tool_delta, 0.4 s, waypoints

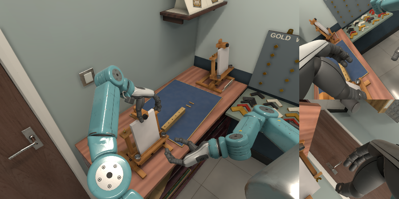R 57 566 399, -68 18 71, -65 30 -70, 39, tips 15 20 124, 24 74 126, 6 74 125. L -27 475 488, 14 98 -14, -71 0 -70, 69, tips 15 -5 124, 24 -89 125, 6 -88 125. Base. Camera 1696, -4 64 77, 100 6 0

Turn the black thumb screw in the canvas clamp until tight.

R501499504500500500501t500500500i500501499m500500500 L496499501500501500501t500501500i500500500m500500500 B503500500
